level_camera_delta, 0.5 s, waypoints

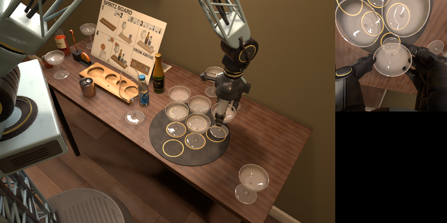R 207 694 659, 0 100 0, 42 0 91, 79, tips 0 -49 177, 30 45 179, 0 54 179, -30 43 179. Base. Camera 832, 0 72 69, 100 0 0

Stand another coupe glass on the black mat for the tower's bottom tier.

R494520498502500500485t500508499i500495500m500494500r500497500 B500500500
